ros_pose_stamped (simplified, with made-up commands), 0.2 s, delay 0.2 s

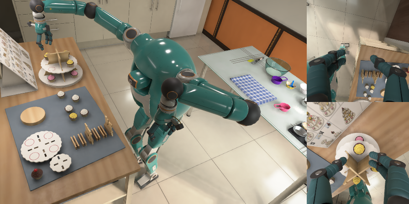R 449 -561 203, 1 0 -100, -72 -69 -1, 53, tips 0 -36 145, 12 35 146, -12 34 146. L 298 380 288, 1 1 -100, 100 1 1, 60, tips 0 39 145, 12 -38 146, -12 -37 146. Base. Camera 721 754 981, -50 -53 -69, -80 58 13
right_pose: {position: {x: 0.4494, y: -0.5609, z: 0.2032}, orientation: {x: -0.920, y: 0.391, z: -0.003, w: 0.002}}
right_gripper: {position: 0.0532}
right_thumb: {thumb_x: 0.0000, thumb_y: -0.0358, thumb_z: 0.1452}
right_index: {index_x: 0.0115, index_y: 0.0346, index_z: 0.1460}
right_middle: {middle_x: -0.0115, middle_y: 0.0344, middle_z: 0.1463}
left_pose: {position: {x: 0.2979, y: 0.3803, z: 0.2878}, orientation: {x: -0.705, y: -0.709, z: -0.005, w: 0.001}}
left_gripper: {position: 0.0595}
left_thumb: {thumb_x: 0.0000, thumb_y: 0.0389, thumb_z: 0.1454}
left_index: {index_x: 0.0115, index_y: -0.0380, index_z: 0.1464}
left_middle: {middle_x: -0.0115, middle_y: -0.0374, middle_z: 0.1464}
base: {forward: 0.0000, left: 0.0000, turn_left: 0.000}

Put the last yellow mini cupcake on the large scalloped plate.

right_pose: {position: {x: 0.4536, y: -0.4998, z: 0.2268}, orientation: {x: -0.958, y: 0.286, z: -0.004, w: 0.002}}
right_gripper: {position: 0.0561}
right_thumb: {thumb_x: 0.0000, thumb_y: -0.0375, thumb_z: 0.1452}
right_index: {index_x: 0.0115, index_y: 0.0364, index_z: 0.1460}
right_middle: {middle_x: -0.0115, middle_y: 0.0357, middle_z: 0.1464}
left_pose: {position: {x: 0.2981, y: 0.3802, z: 0.2876}, orientation: {x: -0.705, y: -0.709, z: -0.005, w: 0.001}}
left_gripper: {position: 0.0600}
left_thumb: {thumb_x: 0.0000, thumb_y: 0.0386, thumb_z: 0.1456}
left_index: {index_x: 0.0115, index_y: -0.0385, index_z: 0.1466}
left_middle: {middle_x: -0.0115, middle_y: -0.0377, middle_z: 0.1464}
base: {forward: 0.0001, left: -0.0001, turn_left: 0.000}
